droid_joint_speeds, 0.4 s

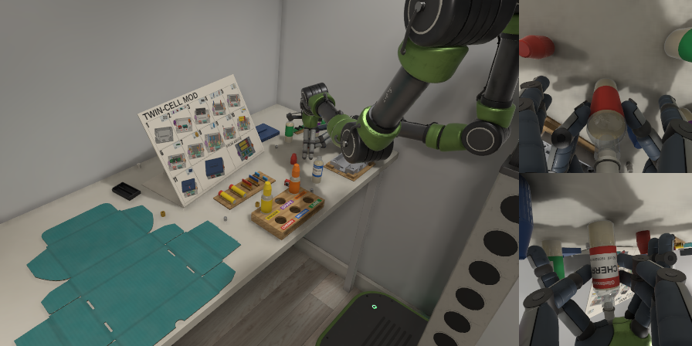R joints 1 -13 93 35 -13 -143, 552 -119 877, 59 69 -42, -76 65 1, 25, tips 0 -22 145, 12 20 146, -12 19 147. L joints -33 21 72 14 -54 158, 556 -115 854, 1 0 -100, 64 -77 1, 126, tips 0 75 146, 12 -74 147, -12 -74 147. Torso joints 697. Base. Camera -121 891 1545, 55 -61 -57, -73 -69 3

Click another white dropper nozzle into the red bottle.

[0.00, 0.00, 0.00, 0.00, 0.00, 0.00, 0.92, 0.000, 0.000, 0.000, 0.000, 0.000, 0.000, 0.000, 0.000, 0.000, 0.00, 0.01, -0.05, 0.01, 0.04, -0.01, 0.00, 0.000, 0.000, 0.000, 0.000, 0.000, 0.000, 0.000, 0.000, 0.000, 0.000, 0.000, 0.000, 0.000]
